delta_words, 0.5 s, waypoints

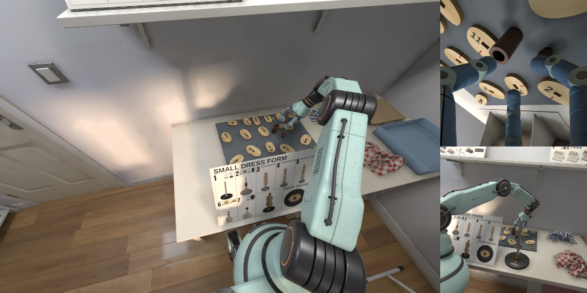R 373 624 591, -44 90 -6, 55 22 -80, 44, tips 0 -30 147, 26 15 147, -26 15 147. Base. Camera 725, 0 82 57, 100 0 0

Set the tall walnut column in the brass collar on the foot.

R left 21 down 6 away 16 ccw 4t500500500i500500500m500500500 B500500500
